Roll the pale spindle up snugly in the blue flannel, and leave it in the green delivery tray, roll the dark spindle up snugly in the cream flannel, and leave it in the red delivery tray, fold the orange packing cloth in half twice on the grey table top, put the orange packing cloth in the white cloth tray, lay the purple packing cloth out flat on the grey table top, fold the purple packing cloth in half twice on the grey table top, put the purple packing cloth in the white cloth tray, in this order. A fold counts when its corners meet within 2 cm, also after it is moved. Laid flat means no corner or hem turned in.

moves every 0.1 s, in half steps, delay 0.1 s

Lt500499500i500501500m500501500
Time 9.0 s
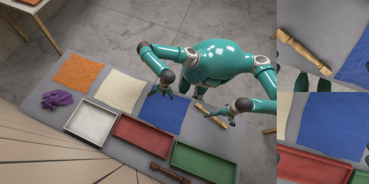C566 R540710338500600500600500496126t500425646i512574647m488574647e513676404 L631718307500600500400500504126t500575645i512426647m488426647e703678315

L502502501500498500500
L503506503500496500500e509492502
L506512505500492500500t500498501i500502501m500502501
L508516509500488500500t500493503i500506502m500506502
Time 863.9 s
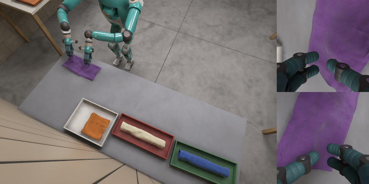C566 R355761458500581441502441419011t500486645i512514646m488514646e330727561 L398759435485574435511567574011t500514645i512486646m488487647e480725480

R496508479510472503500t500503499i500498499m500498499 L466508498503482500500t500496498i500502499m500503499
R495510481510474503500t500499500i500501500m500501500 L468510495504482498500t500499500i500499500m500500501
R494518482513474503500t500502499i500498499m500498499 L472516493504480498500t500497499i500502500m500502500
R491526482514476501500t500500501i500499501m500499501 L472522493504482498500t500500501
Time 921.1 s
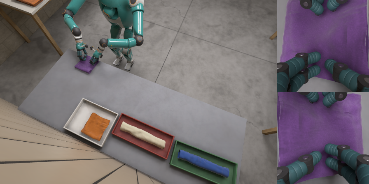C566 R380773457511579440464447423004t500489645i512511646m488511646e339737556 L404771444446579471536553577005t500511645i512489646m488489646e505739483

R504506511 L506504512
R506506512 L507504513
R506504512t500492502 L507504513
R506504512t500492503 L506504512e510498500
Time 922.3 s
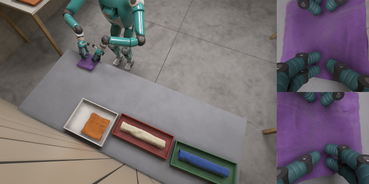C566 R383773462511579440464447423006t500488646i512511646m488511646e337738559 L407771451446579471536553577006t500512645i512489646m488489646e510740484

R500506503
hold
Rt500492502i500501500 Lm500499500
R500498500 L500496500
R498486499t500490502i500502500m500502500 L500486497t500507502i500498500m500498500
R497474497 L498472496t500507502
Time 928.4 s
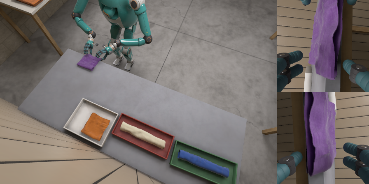C566 R385779473493513401494401488061t500460646i512539646m488538646e343763588 L414776461428513432506599513060t500539646i512462646m488462647e529768517

L497498495498500499500t500499500m500501500
R500498500500498500500t500502500i500498500m500498500 L498498496t500497500i500503500m500503500
R500494503t500504500i500497500m500497500 L498498499
R502492504t500502500i500498500m500498500e491494498 L500496500
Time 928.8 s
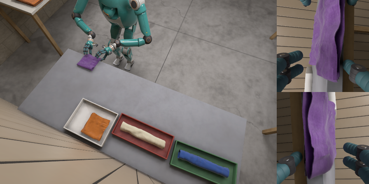C566 R385779472493513401494401488061t500460646i512538646m488538646e343763587 L413775460428513432506599513058t500538646i512463646m488463647e528768516

R502490507t500504500i500497500m500497500e494494498 L500494500t500496500i500502500m500503500
R502492507t500507499i500494500m500494500e494496501 L500494500i500503500m500503500
R502492504t500511498i500491499m500491499 L500492500t500496499
R503494503t500503500i500497500m500497500 L502496501t500493498i500506499m500506499
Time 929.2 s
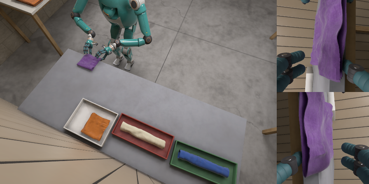C566 R385777473494513401494401488052t500465645i512535646m488535646e341762587 L413774460428513432506599512052t500534646i512466646m488466647e528767515

R502492501t500502500i500498500m500498500 L502496501t500499500i500501500m500501500
R500496503t500505500i500496500m500496500 L502498501t500496500i500503500m500503500
R500496503t500501500i500499500m500499500 L500496503t500498501i500503501m500503501
Rt500504500i500496500m500497500 Lt500496500i500504500m500505500e502494494
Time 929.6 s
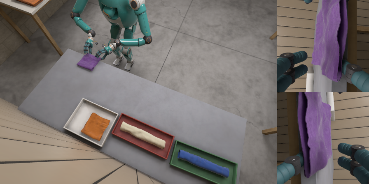C566 R386776474494513401494401488041t500471645i512530646m488529646e341762587 L414773460428513432506599512044t500531645i512469646m488469646e529767515

R500496500t500500501i500499500m500500501 Lt500501500i500501500m500501500
R500498500t500504500i500497500m500497500 Lt500496499i500503499m500503499
Rt500499500i500501500m500501500 L500500500t500499500i500502500m500502500
Rt500503499i500497500m500497499 Lt500497500i500502500m500503500
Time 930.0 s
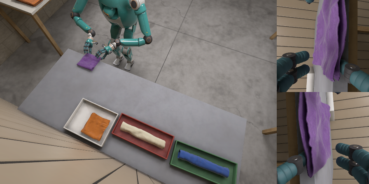C566 R386775474494513401494401488036t500474645i512527646m488528647e341761587 L414773460428513432506599512039t500528645i512472646m488473646e529766514

Rt500499500i500501500m500501500 Lt500500501i500502501
Rt500503500i500498500m500497500 Lt500497500i500502500m500502500
Rt500506499i500496499m500495499 Lt500501500i500499500m500500501
Rt500509498i500494499m500493499 Lt500501500i500501500m500499500
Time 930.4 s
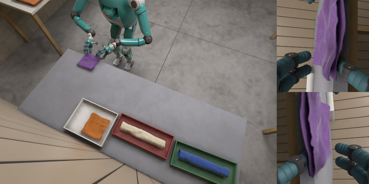C566 R386775474494513401494401488033t500476645i512526646m488526646e341761587 L414773460428513432506599512033t500525645i512475646m488476646e529766514

Rt500497501i500500501m500500501
Li500501500
Rt500494502i500502501m500502501 Lm500501500
Lt500496499i500502499m500504499
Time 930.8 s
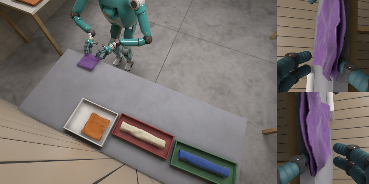C566 R386775474494513401494401488031t500476645i512524647m488524647e341761587 L414773460428513432506599512034t500526645i512475646m488475647e529766514

R502500501t500501500i500499500m500499500 L502502501t500497500i500503500m500503500
R502502501t500505499i500496499m500496499 L502504501t500498500i500502500m500501500
R502504501t500504500i500496500m500496500 L500504500t500495499i500504499m500503499
R500504500t500503499i500498499m500498499 L500504500t500499500i500501500m500501500
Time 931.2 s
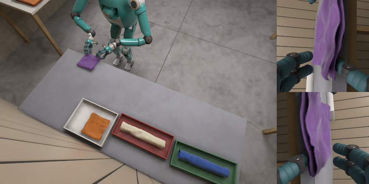C566 R386775474494513401494401488030t500476646i512523647m488523647e341762587 L414773460428513432506599512029t500524645i512477646m488477646e529767515

R500504500t500506498i500496499m500496499 L499504502t500498500i500502500m500502500
R499504502t500501500i500500501m500500501 L499506502t500499501i500501501
R499504502t500503500i500498500m500498500 L502506501t500497501i500504501m500504501
R500504500500502500500t500501501 L502504501t500496500
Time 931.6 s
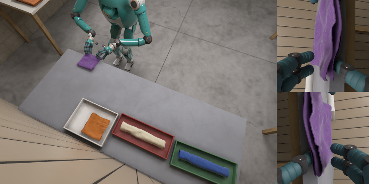C566 R386776474494513401494401488022t500481645i512520646m488520646e341762588 L414774461428513432506599513025t500521645i512479646m488479646e529767515

R502504501t500503501i500495500m500495500 L500504500t500495500i500505500m500504500
R502506501t500504500 L500504500t500495500i500506500m500506500
R499506502t500504500i500496500m500496500 L502504501t500495500i500506500m500506500
Rt500505500i500495500m500495500 L502504501t500495500i500506500m500505500
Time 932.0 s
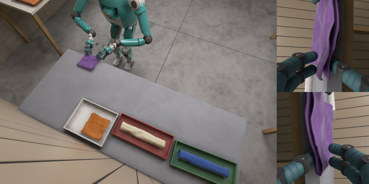C566 R386777474493513401494401488014t500484645i512516647m488516647e342763588 L414775461428513432506599512013t500515645i512485647m488485647e529768516

R500502500t500504500i500495500m500495500 L500504500t500495500i500506500m500506500
R500502500t500505500i500496500m500496500 Lt500495500i500506500m500506500
Rt500505500i500495500m500495500 Lt500495500i500506500m500506500
Rt500505500i500495500m500495500 Lt500495500i500506500m500506500
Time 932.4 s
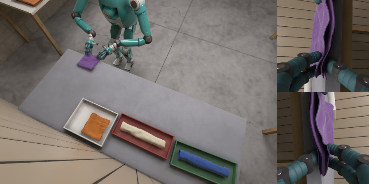C566 R386778474493513401494401488004t500490645i512511646m488511646e342763588 L414776461428513432506599512003t500511646i512491647m488490647e529768516

Rt500505500i500495500m500495500 L500502500t500494499i500507499m500507499
R500502500t500506500i500494500m500494500 Lt500498499i500508499m500509499
Rt500502499i500493499m500493499 Lt500494498i500506498m500506498
Ri500492499m500492499 Lt500489496i500509496m500509496
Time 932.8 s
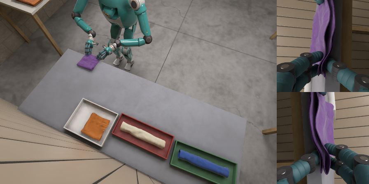C566 R386778475493513401494401488001t500491647i512509648m488509648e342763588 L414776461428513432506599512002t500512647i512494649m488492649e529768517

Rt500507497i500495497m500494497 Lt500484493i500511494m500512494
Rt500512495i500493496m500493496 Lt500483493i500512494m500513494
Rt500517493i500490495m500490495
Rt500516493i500488495m500488495 Lt500484493
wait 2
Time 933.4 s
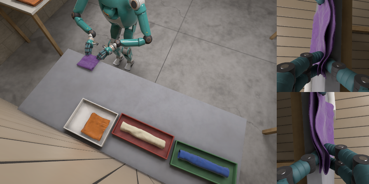C566 R386778475493513401494401488000t500491647i512508648m488508648e342763588 L414776461428513432506599512001t500510647i512494648m488491649e529768517

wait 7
R500494500504500498500 L500494500503500500500
R500486500507500495500 L500486500507502498500
R500476500511500493500 L500476500512502494500
R500466500515500494500e475466474 L500468497516500493500
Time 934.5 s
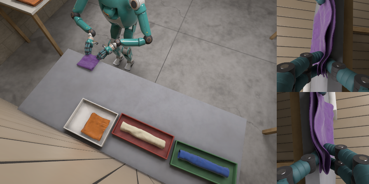C566 R386776475493516402492402484000t500492647i512508648m488508648e341762588 L414774461428516433507598516001t500510647i512493648m488492648e530767515

R498460499519500492500e470458468 L500460497519500492500
R498458499522500489500e471454466 L500458497520500491500
R500458497522498489500e472454465 L500458497522500489500
R500456497523498490500 L498458496522502489500
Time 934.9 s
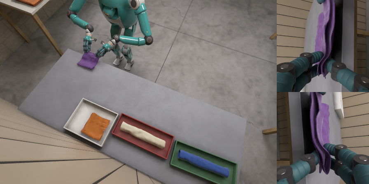C566 R386769474494528404486405473000t500492647i512508648m488508648e336754582 L414767460429528435512595528001t500510647i512493648m488492648e530758504

R497460495523500490500 L497460495522502489500
R496458489520500491500 L495458491522500489500e482440449
R494462485520500491500 L493462484522500489500e479442452
R491460482520498491500 L491460480520500488500
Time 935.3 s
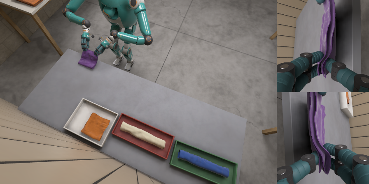C566 R385760473497543410480412458000t500492647i512508648m488508648e331744574 L413758459432543441519589542001t500511647i512493648m488492648e527746493

R489464478523498490500 L490464477520500488500
R489462476520500491500 L489460476520500491500
R489464476520500491500 L489464476520500491500
R490464477520500491500 L489464476519502489500
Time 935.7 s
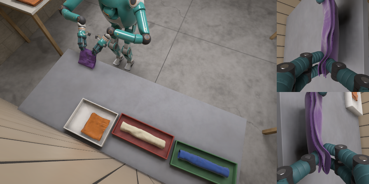C566 R383751468501558419473422444000t500492647i512508648m488508648e330734566 L411749454436558449526578556001t500511647i512493648m488493648e521736484

R489462476519500492500e500450469 L489462476518502491500
R489464476516498493500 L489464476516500493500
R488464477516500493500 L487464474516500493500
R489464476516500493500 L487464474516500493500
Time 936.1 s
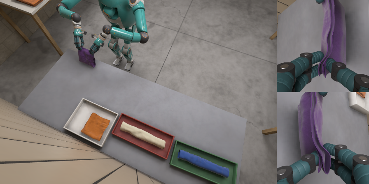C566 R380744463505568427469432434000t500492647i512508648m488508648e330724560 L409742449440568458531568566000t500511647i512494648m488493648e515727479

R490462477513500493500 L489462478515500491500
R491462482513500493500 L491462482515500491500
R494460488512500494500 L493460487512500494500
R496460492508500496500 L496462492508500496500
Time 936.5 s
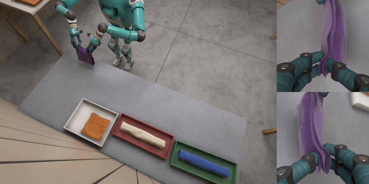C566 R378737459508574434465440428000t500492647i512508648m488507648e332717554 L407735445443575465535560572000t500511647i512494648m488493648e508719476

R498460496505500497500 L499460494504500498500
R497460497504500498500 L498458496504500498500
R498458496503500500500 L498458496
R500458497503500500500 L498458496503500497500
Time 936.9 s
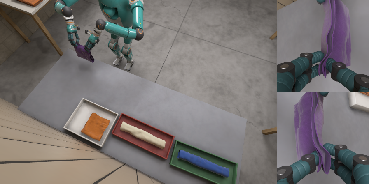C566 R377727458510578438464445425000t500492647i512508648m488507648e333711551 L406725444445578470536555575000t500511647i512494648m488493648e504714475

R498460499503500500500 L500462497e488468496
R498466499503500500500 L498466499503498500500
R498474499503500500500 L500474500
R500482500 L501482498501500498500
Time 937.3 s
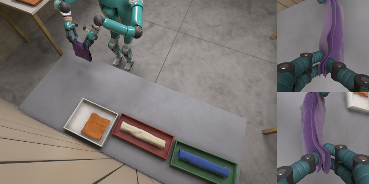C566 R377719457511579440463447424000t500492647i512508648m488507648e335706548 L406717443446579471536553577000t500511647i512494648m488493648e502708474

R500490500
hold
hold
L500500500
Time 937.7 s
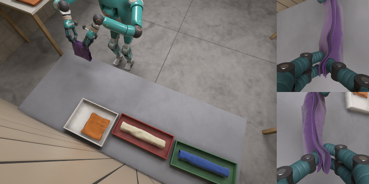C566 R377717457511579440463447424000t500492647i512508648m488507648e335704548 L406715443446579471536553577000t500511647i512494648m488493648e501706474

hold
hold
hold
hold
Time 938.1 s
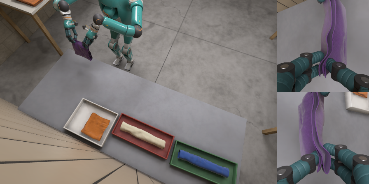C566 R377717457511579440463447424000t500492647i512508648m488507648e335704548 L406715443446579471536553577000t500511647i512494648m488493648e501706474

hold
hold
hold
hold
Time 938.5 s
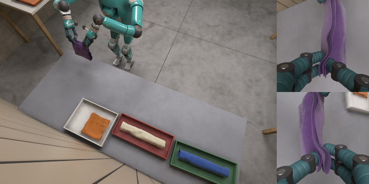C566 R377717457511579440463447424000t500492647i512508648m488507648e335704548 L406715443446579471536553577000t500511647i512494648m488493648e501706474

hold
hold
hold
hold
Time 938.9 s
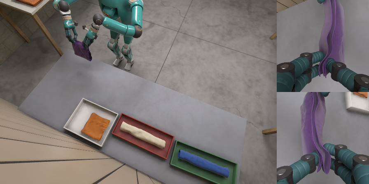C566 R377717457511579440463447424000t500492647i512508648m488507648e335704548 L406715443446579471536553577000t500511647i512494648m488493648e501706474

B504502500
B510507500
R500502497501500498500 B516511500
B523516500
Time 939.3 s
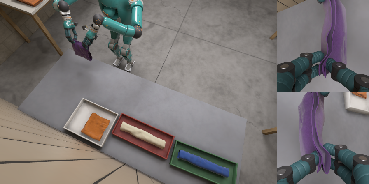C566 R377717456511579440463447424000t500492647i512508648m488507648e335704546 L406715442446579471537553576000t500511647i512494648m488493648e501706472

B529520500
B534523500
B539526500
B544529499
